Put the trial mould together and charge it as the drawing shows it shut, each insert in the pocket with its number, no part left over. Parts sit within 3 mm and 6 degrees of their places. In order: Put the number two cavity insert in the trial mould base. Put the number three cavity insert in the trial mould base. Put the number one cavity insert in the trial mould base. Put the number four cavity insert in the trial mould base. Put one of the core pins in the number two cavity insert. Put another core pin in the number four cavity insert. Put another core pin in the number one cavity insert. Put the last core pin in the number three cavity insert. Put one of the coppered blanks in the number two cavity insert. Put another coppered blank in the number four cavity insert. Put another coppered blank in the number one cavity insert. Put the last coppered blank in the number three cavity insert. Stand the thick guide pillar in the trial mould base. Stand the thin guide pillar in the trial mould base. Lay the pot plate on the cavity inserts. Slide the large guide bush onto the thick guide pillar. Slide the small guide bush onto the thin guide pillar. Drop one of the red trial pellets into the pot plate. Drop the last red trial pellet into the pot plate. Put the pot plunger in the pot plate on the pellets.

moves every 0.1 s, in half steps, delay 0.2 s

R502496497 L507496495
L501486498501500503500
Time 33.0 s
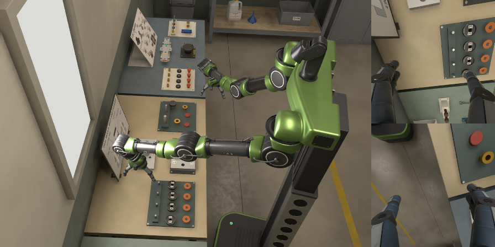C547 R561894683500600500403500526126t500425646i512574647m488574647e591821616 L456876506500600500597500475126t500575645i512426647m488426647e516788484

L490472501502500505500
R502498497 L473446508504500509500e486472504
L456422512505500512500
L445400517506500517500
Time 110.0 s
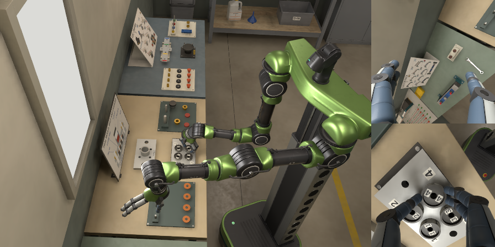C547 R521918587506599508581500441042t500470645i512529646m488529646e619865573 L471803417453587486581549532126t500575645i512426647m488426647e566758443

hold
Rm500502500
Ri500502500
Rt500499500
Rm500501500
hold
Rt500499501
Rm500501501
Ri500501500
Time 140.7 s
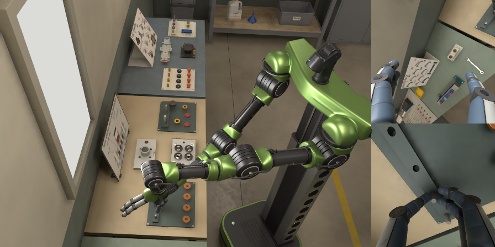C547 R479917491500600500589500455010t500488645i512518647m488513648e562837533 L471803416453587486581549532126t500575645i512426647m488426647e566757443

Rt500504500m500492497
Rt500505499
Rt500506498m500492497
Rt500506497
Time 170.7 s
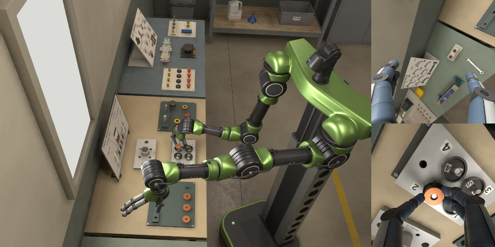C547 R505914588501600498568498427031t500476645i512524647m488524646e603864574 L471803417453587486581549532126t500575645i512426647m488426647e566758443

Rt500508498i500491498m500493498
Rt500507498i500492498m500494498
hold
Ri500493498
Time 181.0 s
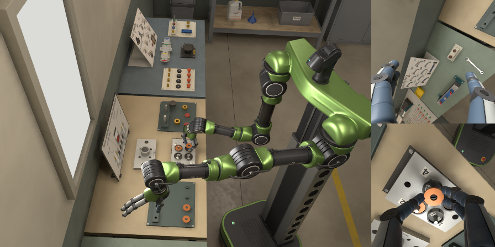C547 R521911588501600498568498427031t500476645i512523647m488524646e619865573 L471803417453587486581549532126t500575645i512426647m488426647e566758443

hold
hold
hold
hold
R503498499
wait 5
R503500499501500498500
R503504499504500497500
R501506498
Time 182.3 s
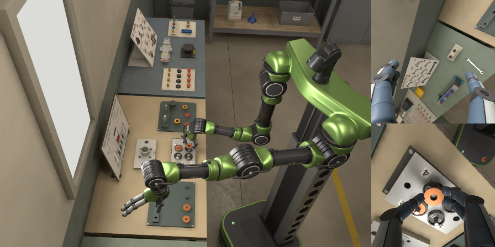C547 R521912588501600498568498427031t500476645i512523647m488524646e619865573 L471803417453587486581549532126t500575645i512426647m488426647e566758443

R501506498
R503504499
R503504499
R503506499
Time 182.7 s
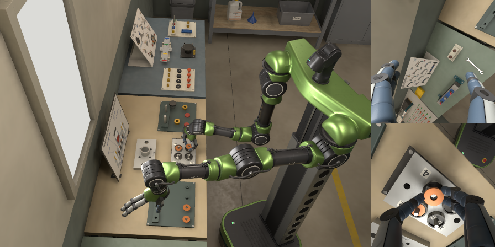C547 R521913588502600500568499427031t500476645i512523647m488524646e619865573 L471803416453587486581549532126t500575645i512426647m488426647e566758443

R502506501
R502504501
hold
hold
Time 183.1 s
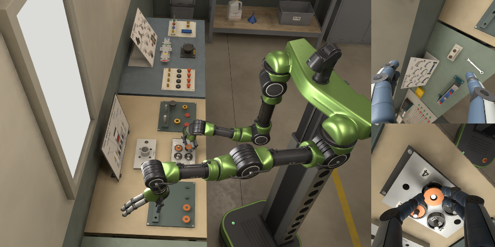C547 R521914588502600500568499427031t500476645i512523647m488524646e619865573 L471803417453587486581549532126t500575645i512426647m488426647e566758443

hold
Rt500505499i500495499m500496499
Rt500499500i500499500m500499500
Rt500499500i500502500m500501500
Rt500498500i500503500m500503500
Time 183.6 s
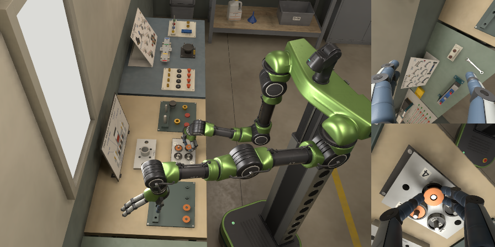C547 R521915588502600500568499427032t500474645i512523647m488524646e619865573 L471803417453587486581549532126t500575645i512426647m488426647e566758443

Rt500497500i500504500m500504500
hold
Ri500504500
Rt500499500m500502500
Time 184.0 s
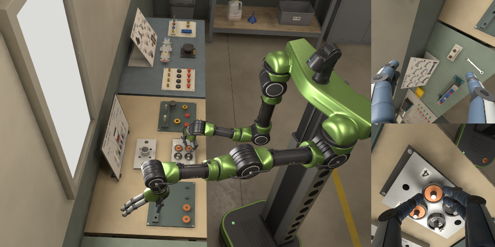C547 R521915588502600500568499427040t500471645i512528647m488528647e619865573 L471803416453587486581549532126t500575645i512426647m488426647e566758443

Rt500499500
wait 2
R503498499t500497500i500502499m500502500
R501492498
R501478489i500501500
R501464478
R501466445
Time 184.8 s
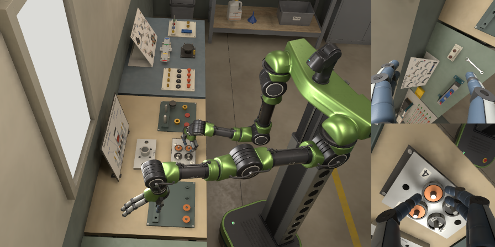C547 R521914587502600500568499427046t500468645i512531646m488531647e619865573 L471803417453587486581549532126t500575645i512426647m488426647e566758443

R500476415
R498488386
R496494369
R495496362
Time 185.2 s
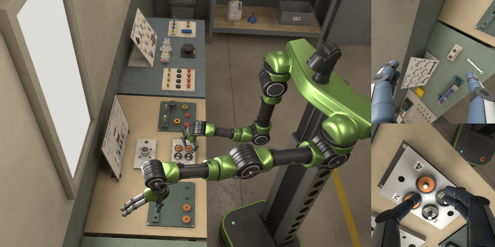C547 R521909578502600500568499427047t500467645i512531647m488531647e617865573 L471803417453587486581549532126t500575645i512426647m488426647e566758443

R496498360
R496498360499500502500
R498500361
R496500360
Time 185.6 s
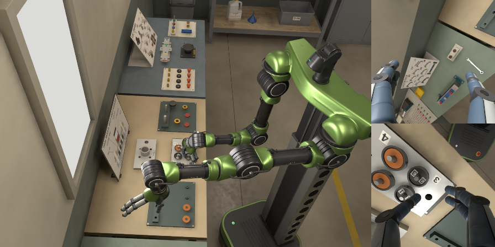C547 R520909554501600501568499427047t500467645i512531647m488531647e611865571 L471803416453587486581549532126t500575645i512426647m488426647e566758443

R496502360
R496504360
R496506360
R498508361
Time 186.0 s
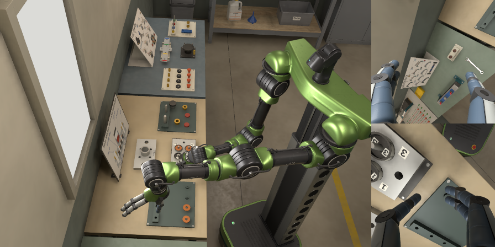C547 R519909531501600501568500427047t500467645i512531647m488531647e602864563 L471803416453587486581549532126t500575645i512426647m488426647e566758443

R497510363
R497514367499500502500
R496516376
R499518401
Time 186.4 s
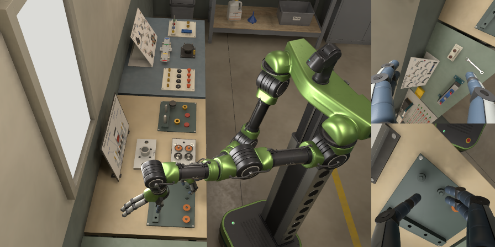C547 R518911510501600501568500427047t500467645i512531647m488531647e595861554 L471803416453587486581549532126t500575645i512426647m488426647e566758443

R501520429
R501518462
R501516482
hold
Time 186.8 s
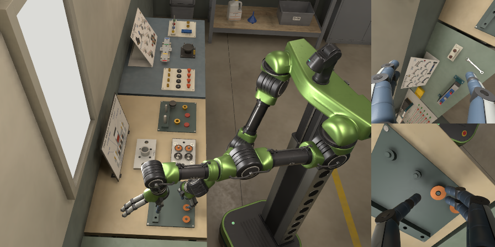C547 R518915490500600501568501427047t500467645i512531647m488531647e588855541 L471803416453587486581549532126t500575645i512426647m488426647e566758443

hold
hold
hold
hold
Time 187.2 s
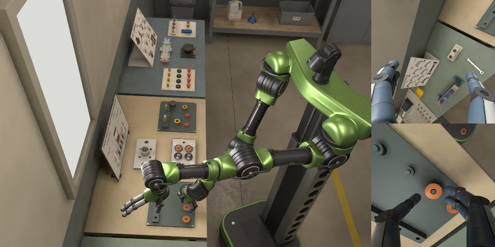C547 R518916489500600500568500427047t500467645i512531647m488531647e587855540 L471803416453587486581549532126t500575645i512426647m488426647e566758443

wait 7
R503510504
R502520505
R502526505
R503524504
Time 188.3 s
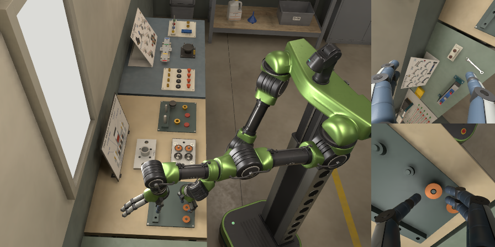C547 R518917489500600500568500427047t500467645i512531647m488531647e587855541 L471803416453587486581549532126t500575645i512426647m488426647e566758443

R503518502
R502512501
hold
hold
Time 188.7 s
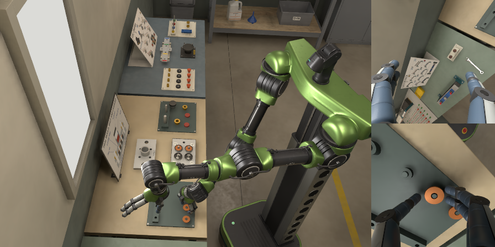C547 R518921489500600500568500427047t500467645i512531647m488531647e587855541 L471803416453587486581549532126t500575645i512426647m488426647e566758443

hold
Rt500504500i500495500m500496500
Rm500495500
Rt500504500i500495500m500495500
Rt500504500i500495500m500495500
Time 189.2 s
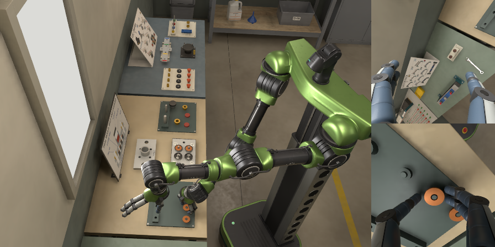C547 R518922489500600500568500427043t500469645i512529647m488530647e587855540 L471803416453587486581549532126t500575645i512426647m488426647e566758443

Rt500504500i500495500m500495500
Rt500504500i500495500m500495500
Rt500501500i500499500m500501500
Rt500503499i500497499m500497499
Rt500507498i500494498m500494498
Rt500511497i500491497m500491497
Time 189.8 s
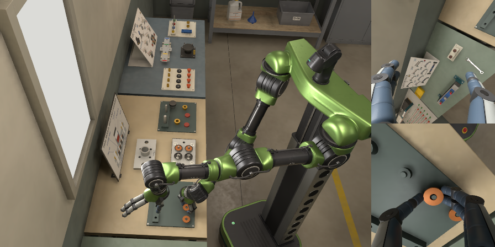C547 R518922489500600500568500427034t500473645i512524647m488525647e587855540 L471803416453587486581549532126t500575645i512426647m488426647e566758443

Rt500510497
Ri500491497m500491498
hold
hold
R502488501i500491498
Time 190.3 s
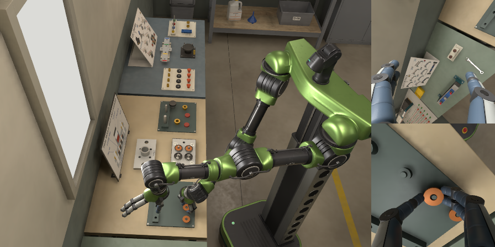C547 R518922489500600500568500427031t500475645i512523646m488524646e587855540 L471803416453587486581549532126t500575645i512426647m488426647e566758443

R503474504
R500460516
R497452537500502500500
R493452569
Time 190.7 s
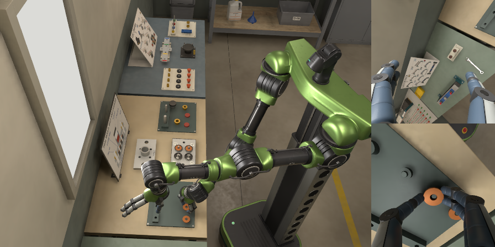C547 R518920489500600500568500427031t500475645i512523647m488523646e588855541 L471803416453587486581549532126t500575645i512426647m488426647e566758443

R489454597500504500500
R486462618
R483470628500504500500
R484478631500504500500
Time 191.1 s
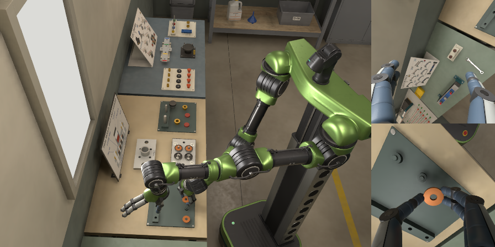C547 R516913498500600500567500426031t500475645i512523647m488523646e590858547 L471803416453587486581549532126t500575645i512426647m488426647e566758443

R484482631
R484488631501504498500
R484492631
R483498633500504500500
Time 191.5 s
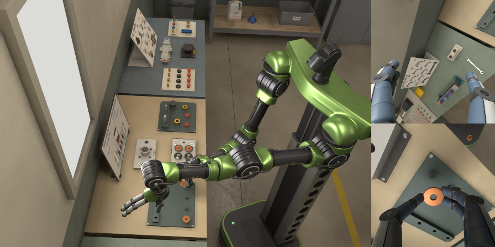C547 R513908523500600499566499425031t500475645i512523647m488523646e596862560 L471803416453587486581549532126t500575645i512426647m488426647e566758443

R484502634502504501500
R484506634502504501500
R484506631502504501500
R485508625502504501500
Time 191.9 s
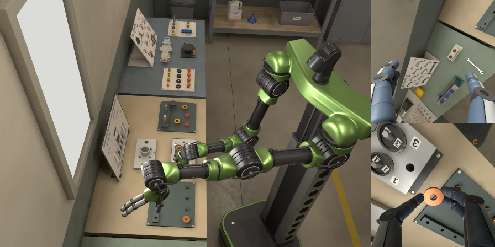C547 R509908545501600499564499423031t500475645i512523647m488523646e600864567 L471803416453587486581549532126t500575645i512426647m488426647e566758443

R486510614502504501500
R490512591
R494512563
R498512536
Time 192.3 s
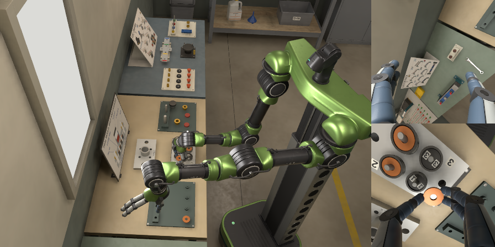C547 R506910566501600499562499422031t500475645i512523647m488523646e601864570 L471803416453587486581549532126t500575645i512426647m488426647e566758443

R499512518
hold
hold
hold
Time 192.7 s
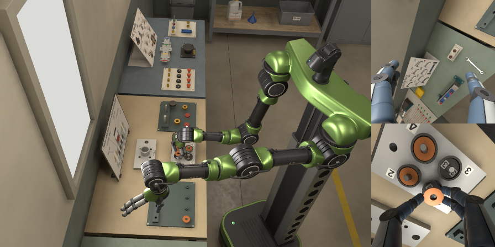C547 R505912573501600500562499422031t500475645i512523647m488523646e602864571 L471803417453587486581549532126t500575645i512426647m488426647e566758443

hold
R503498499500502500500
hold
hold
hold
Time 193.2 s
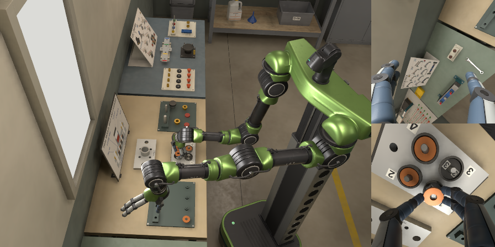C547 R505912573501600500561499421031t500475645i512523647m488523646e602864571 L471803416453587486581549532126t500575645i512426647m488426647e566758443

hold
hold
hold
R503498499
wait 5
R503500499
R501502498499500502500
R501504498
R500504500
R502504501
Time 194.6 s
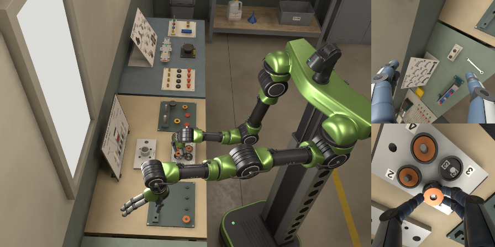C547 R505913573501600500561499421031t500475645i512523647m488523646e602864571 L471803416453587486581549532126t500575645i512426647m488426647e566758443

R502504501
R503504499
R503504499
R503504499
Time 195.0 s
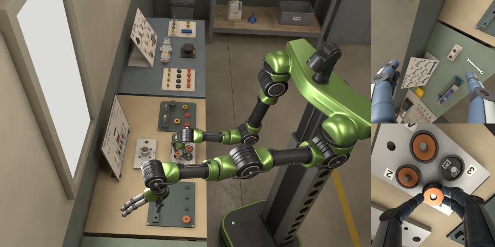C547 R505914573500600499561499421031t500475645i512523647m488523646e602864571 L471803416453587486581549532126t500575645i512426647m488426647e566758443

hold
hold
hold
Rt500507498i500493498m500494498
